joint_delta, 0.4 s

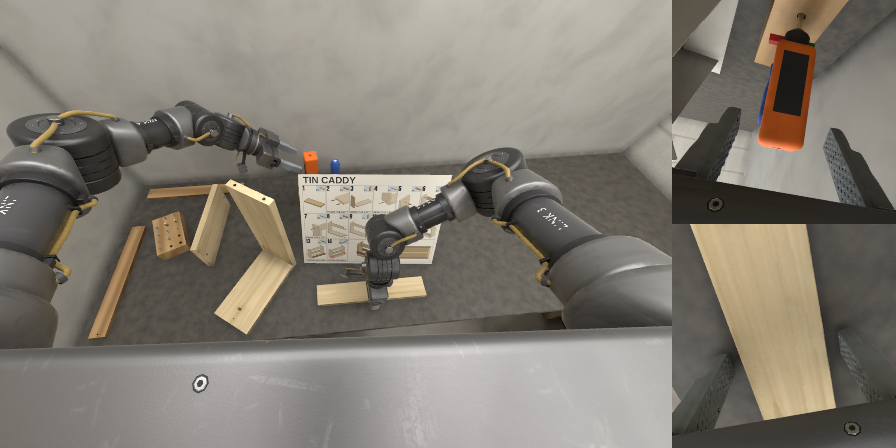R joints 69 11 -124 105 -57 -29 -92, 337 -117 15, 0 0 -100, 100 6 0, 86. L joints 80 25 -107 60 -24 31 63, 693 107 222, 18 -74 -65, 97 22 1, 68. Torso joints 864. Base. Camera 119 -3 765, 53 -2 -85, -3 -100 0

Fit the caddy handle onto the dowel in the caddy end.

R500500500500500500500460 B500500500
